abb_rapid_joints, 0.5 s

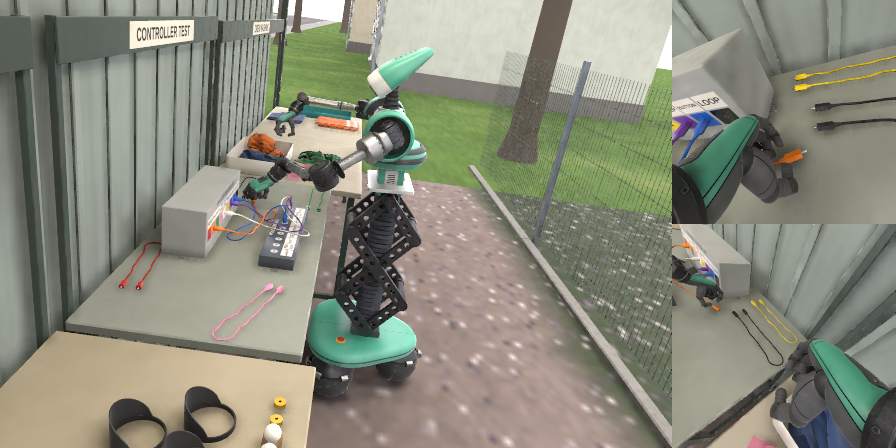R joints 64 79 -59 81 117 -67 -29, 488 -413 1035, -15 25 -96, 87 49 -1, 16, tips 17 25 107, 17 68 108, 6 44 75, -10 41 66, -21 39 60. L joints 58 28 -81 91 20 -70 102, 542 35 845, 11 -25 -96, -91 -40 1, 15, tips 18 -26 106, 18 -68 108, 6 -43 74, -10 -40 66, -21 -39 60. Torso joints 316. Base. Camera 198 2245 1646, -1 -93 -36, -99 -4 13
T_ROB_R: MoveAbsJ [64.3,78.8,-59.1,81.5,116.5,-66.9,-29.2], vmax, fine, tool0;
T_ROB_R: g_MoveTo 16.2;
T_ROB_R: Set_thumb [17.0,25.0,106.5];
T_ROB_R: Set_index [17.2,68.5,107.8];
T_ROB_R: Set_middle [5.8,43.8,74.6];
T_ROB_R: Set_ring [-9.8,40.5,66.1];
T_ROB_R: Set_little [-21.5,39.2,59.6];
T_ROB_L: MoveAbsJ [57.7,27.9,-80.5,91.5,20.1,-69.7,101.6], vmax, fine, tool0;
T_ROB_L: g_MoveTo 14.5;
T_ROB_L: Set_thumb [17.5,-25.9,106.1];
T_ROB_L: Set_index [17.5,-67.6,107.6];
T_ROB_L: Set_middle [5.7,-43.2,74.4];
T_ROB_L: Set_ring [-9.7,-40.3,65.7];
T_ROB_L: Set_little [-21.1,-38.8,59.8];
Set_torso [316.3];
Set_base [0.0,0.0,0.0];

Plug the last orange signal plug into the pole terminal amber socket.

T_ROB_R: g_MoveTo 16.0;
T_ROB_R: Set_thumb [16.2,25.1,106.4];
T_ROB_R: Set_index [17.1,68.2,107.7];
T_ROB_R: Set_middle [5.6,43.8,75.3];
T_ROB_R: Set_ring [-9.8,40.5,65.8];
T_ROB_R: Set_little [-21.1,39.5,58.7];
T_ROB_L: MoveAbsJ [57.2,27.3,-81.2,88.8,19.4,-65.6,99.5], vmax, fine, tool0;
T_ROB_L: Set_index [17.5,-67.6,107.5];
T_ROB_L: Set_middle [5.6,-43.2,74.5];
T_ROB_L: Set_ring [-9.9,-40.5,65.4];
T_ROB_L: Set_little [-20.9,-38.7,59.7];
Set_base [0.1,0.0,0.0];
